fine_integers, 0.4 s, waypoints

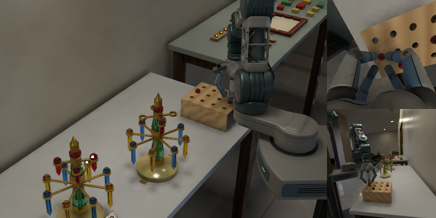R 209 -383 128, 0 0 -100, -18 -98 0, 31, tips 0 -25 158, 25 0 157, 0 25 158, -25 0 157. Base. Camera 561 1346 1142, -4 -85 -53, -100 4 2
20879,-38314,12824,31288,-2786,38,3090,0,-2481,15776,2494,0,15735,0,2509,15751,-2494,0,15731,0,0,0

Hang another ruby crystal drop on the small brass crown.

20879,-38336,10111,31270,-2785,42,1878,0,-1769,15784,1994,0,15735,0,2009,15751,-1994,0,15731,5,0,0
